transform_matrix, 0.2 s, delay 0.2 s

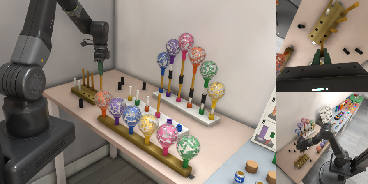R 565 -1 161, 0 1 -100, 94 34 0, 10. Base. Camera -518 -669 661, 83 35 -43, 41 -91 4
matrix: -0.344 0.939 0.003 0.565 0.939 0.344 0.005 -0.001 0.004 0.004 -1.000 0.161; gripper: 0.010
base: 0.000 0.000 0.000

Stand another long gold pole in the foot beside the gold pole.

matrix: -0.343 0.939 -0.002 0.535 0.939 0.343 0.001 -0.094 0.001 -0.001 -1.000 0.169; gripper: 0.000
